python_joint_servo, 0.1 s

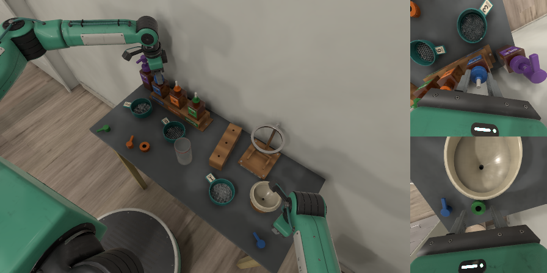R joints 110 92 -127 113 -98 74 -50, 417 -534 826, 0 0 -100, 95 -30 0, 54. L joints 90 24 -93 78 90 -86 9, 682 107 917, 1 -1 -100, 70 71 0, 38. Torso joints 590. Base. Camera 175 -392 1617, 44 25 -86, 49 -87 0
right.servo_j([1.917, 1.601, -2.222, 1.974, -1.709, 1.290, -0.868])
right.gripper.move(0.054)
left.servo_j([1.566, 0.425, -1.621, 1.365, 1.574, -1.506, 0.158])
left.gripper.move(0.038)
torso.move(0.590)
base.move(0.000, 0.000, 0.000)

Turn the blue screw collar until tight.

right.servo_j([1.918, 1.600, -2.222, 1.974, -1.708, 1.291, -0.868])
left.servo_j([1.567, 0.421, -1.624, 1.360, 1.573, -1.509, -0.348])
left.gripper.move(0.035)
